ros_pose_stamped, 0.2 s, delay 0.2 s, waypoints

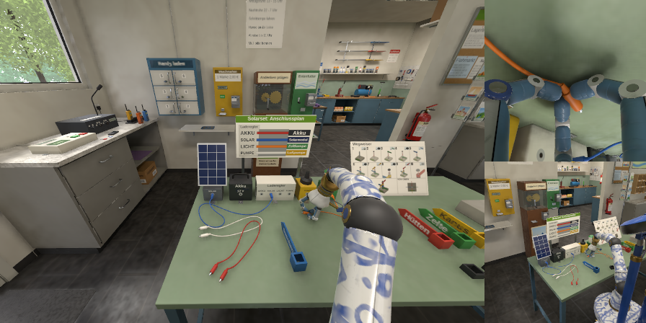R 607 -167 762, 14 24 -96, -42 89 16, 11, tips 0 -13 130, 13 8 132, -12 3 132. Base. Camera 32 150 1328, 90 -1 -45, -1 -100 0
pose: {position: {x: 0.6073, y: -0.1666, z: 0.7625}, orientation: {x: -0.209, y: 0.968, z: 0.101, w: 0.096}}
gripper: {position: 0.0106}
thumb: {thumb_x: 0.0000, thumb_y: -0.0132, thumb_z: 0.1304}
index: {index_x: 0.0125, index_y: 0.0077, index_z: 0.1318}
middle: {middle_x: -0.0116, middle_y: 0.0025, middle_z: 0.1317}
base: {forward: 0.0000, left: 0.0000, turn_left: 0.000}

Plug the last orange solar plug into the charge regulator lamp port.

pose: {position: {x: 0.6076, y: -0.1665, z: 0.7803}, orientation: {x: -0.208, y: 0.968, z: 0.101, w: 0.097}}
gripper: {position: 0.0004}
thumb: {thumb_x: 0.0000, thumb_y: -0.0099, thumb_z: 0.1285}
index: {index_x: 0.0032, index_y: 0.0022, index_z: 0.1265}
middle: {middle_x: -0.0024, middle_y: 0.0015, middle_z: 0.1265}
base: {forward: 0.0004, left: 0.0001, turn_left: -0.001}
